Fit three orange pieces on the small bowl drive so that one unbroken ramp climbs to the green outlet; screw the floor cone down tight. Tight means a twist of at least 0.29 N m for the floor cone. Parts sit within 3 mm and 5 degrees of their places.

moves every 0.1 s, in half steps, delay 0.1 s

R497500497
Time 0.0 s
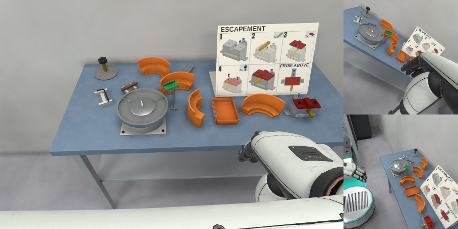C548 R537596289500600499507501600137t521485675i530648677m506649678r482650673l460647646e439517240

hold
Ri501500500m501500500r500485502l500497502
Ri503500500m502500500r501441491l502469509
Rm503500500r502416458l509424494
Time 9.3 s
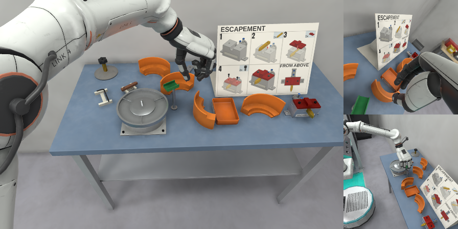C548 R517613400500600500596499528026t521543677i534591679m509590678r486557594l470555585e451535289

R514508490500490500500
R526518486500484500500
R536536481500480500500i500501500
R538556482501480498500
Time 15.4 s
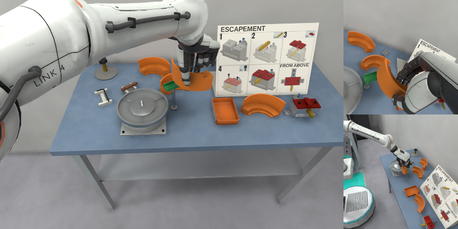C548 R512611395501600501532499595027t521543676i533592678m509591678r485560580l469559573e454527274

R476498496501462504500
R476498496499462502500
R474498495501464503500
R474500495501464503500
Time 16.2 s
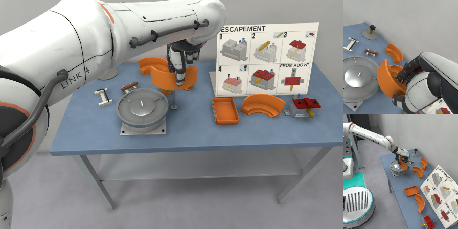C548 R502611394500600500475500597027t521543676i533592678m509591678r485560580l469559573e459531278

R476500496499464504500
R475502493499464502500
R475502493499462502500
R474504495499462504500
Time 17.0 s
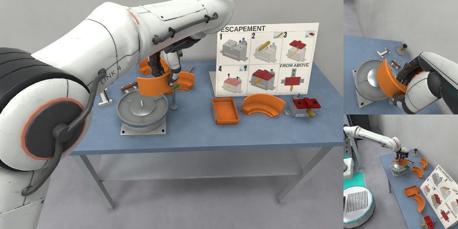C548 R492612393500600500426500567027t521543676i533592678m509591678r485560580l469559573e464539288

R472504494497464501500
R474504495497464501500
R474508495497464501500
R476516496497468501500
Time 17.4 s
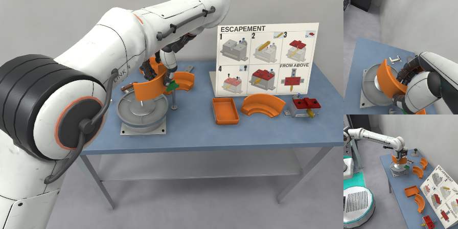C548 R488613393500600500412501547027t521543676i533592678m509591678r485560580l469559573e466543292

R480534495497478501500
R489554496497488501500
R493562495497494501500
R497562497
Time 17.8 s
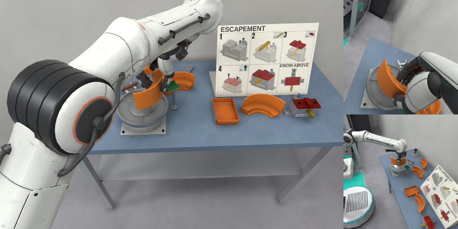C548 R485623392500600498406501533027t521543676i533592678m509591678r485560580l469559573e467549298

R497556497t502533488r500501499
R498548495
R497526497
hold
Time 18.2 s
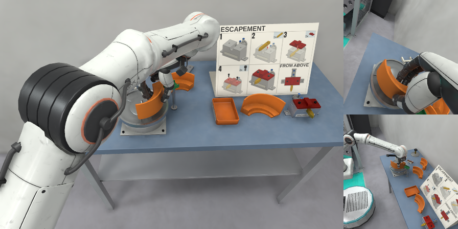C548 R485633392500600498406501533027t520543676i533591678m509591678r486561579l469559572e467551299

hold
hold
R504500495501502503500
R510502491
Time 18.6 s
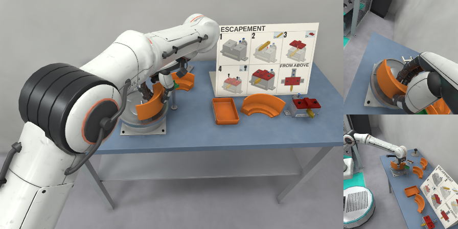C548 R485633392499600498406500534027t520543676i533591678m509591678r486561579l469559572e468551299

R508506490
R503506492502502501500
R499506496
R499504497500500500500
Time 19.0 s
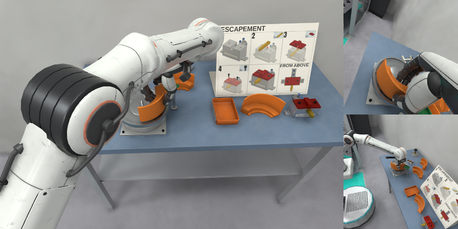C548 R487635391499600499406499535027t520543676i533591678m509591678r486561579l469559572e469550298

R499506497
R499506497
R501506496
R502504494
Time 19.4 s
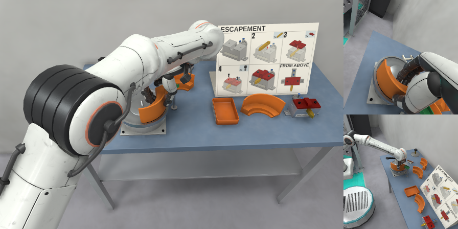C548 R487636391499600499406499535027t520543676i533591678m509591678r486561579l469559572e469551298

R502506494
R499508497
hold
R497502497t504533488i498483494
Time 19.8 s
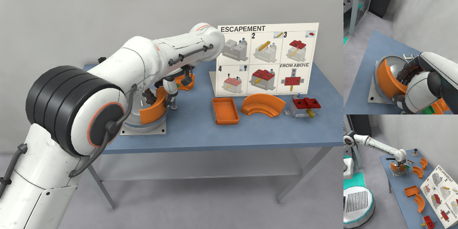C548 R488638391498600499406499535027t520543676i533591678m509591678r486561579l469559572e469551299

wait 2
R497500497t502517496i499491498m500491497
Rt500501500i500500501m500499500
Rt500499500i500501500m500501500
R499498497t500499500i500502500m500502500
R499478497t500499499i500502499m500502499
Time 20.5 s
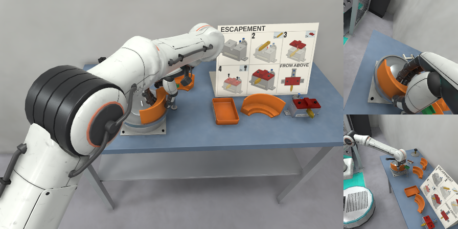C548 R488638391499600499406499535031t520541676i533593678m509593678r486561579l469559572e469551298

R499452496t500498500i500502500m500502500
R502432488500504500500t500491500i500508500m500508500r500500504l501498503
R506430477500510500500t501491501m500508500r500498505l501497505
R518450455500520500500i500505500m500506500r500497510l501497508
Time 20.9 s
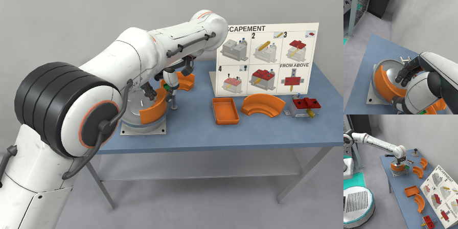C548 R489625388499600499407499538046t520534676i533601678m509601678r486560583l469557575e468546294

R532468439500530500500
R543486439500534500500r500500505l500500504
R554494449500536500500r500500503l500500502
R565500472498536499500r500500503l500500503
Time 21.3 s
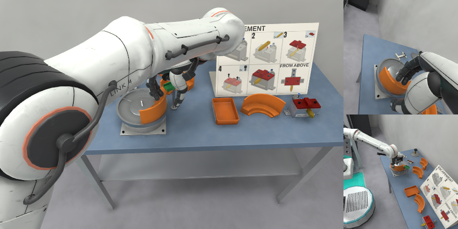C548 R496621378499600500418499557050t521531677i533602678m509602678r486558590l469556581e466537284

R570502493498534499500
R567508509501530498500r500499502l501500502
R560510515501528498500
R545506516501522498500
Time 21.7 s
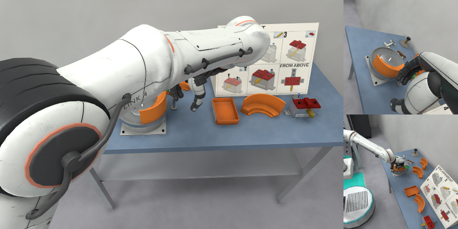C548 R513622378498600499437499577050t521531677i533602678m509602678r486557593l470556584e471538281

R530506511501514496500
R515504505501508496500
hold
hold
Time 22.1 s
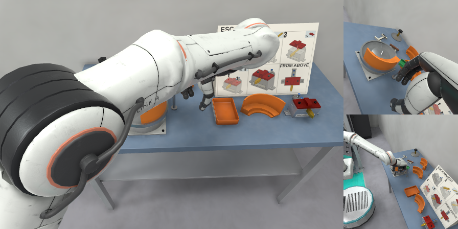C548 R518623379498600500443499582050t521531677i533602678m509602678r486557594l470556584e473539281

hold
hold
hold
B506496500
B515489500
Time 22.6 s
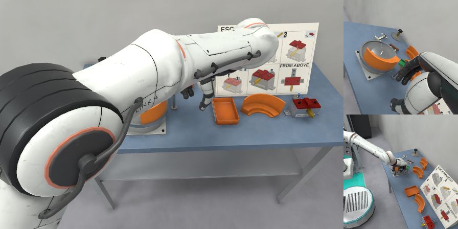C548 R518623379499600500442500582050t521531677i533602678m509602678r486557594l470556584e473539281

B526480500
B535472499
B541467499
B546464499
